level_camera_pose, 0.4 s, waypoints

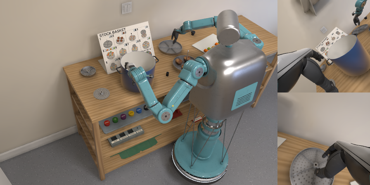R 321 1190 1820, -26 96 -4, -12 0 99, 28, tips 15 17 124, 15 75 125, 6 43 74. L -15 1036 1190, -12 94 32, 32 34 -88, 96, tips 15 12 123, 21 -106 124, 4 -106 125. Base. Camera 2128, 2 70 71, 100 -3 0
R580798705474596496488500599028t500500500i500500500m500500500 L496759547488594532532534412096t500500500i500500500m500500500 B500500500

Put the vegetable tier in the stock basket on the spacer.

R578809711474597500501500600028t500501500i500501500 L496759547489594532532534412096
